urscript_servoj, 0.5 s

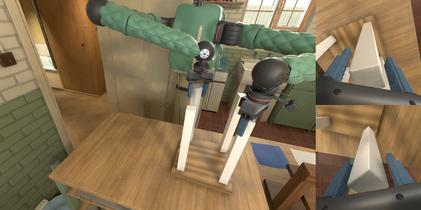R joints 102 13 -104 117 -85 75 71, 542 155 345, 0 0 -100, 52 -85 0, 60. L joints 88 64 -90 111 88 -88 -70, 723 373 347, 0 0 -100, 89 -46 0, 60. Torso joints 927. Camera 1242 252 700, -78 -34 -53, -41 91 3
servoj([1.7769, 0.2275, -1.8162, 2.0498, -1.4878, 1.3013, 1.2376]) # right
rq_move(116) # right
servoj([1.5407, 1.1092, -1.5793, 1.9375, 1.5361, -1.5369, -1.2243]) # left
rq_move(116) # left
set_torso([0.927])

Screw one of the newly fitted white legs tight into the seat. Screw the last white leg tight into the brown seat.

servoj([1.7455, 0.2355, -1.7873, 2.0486, -1.5010, 1.3334, 0.1392]) # right
servoj([1.5565, 1.1100, -1.6002, 1.9368, 1.5415, -1.5277, -0.1253]) # left
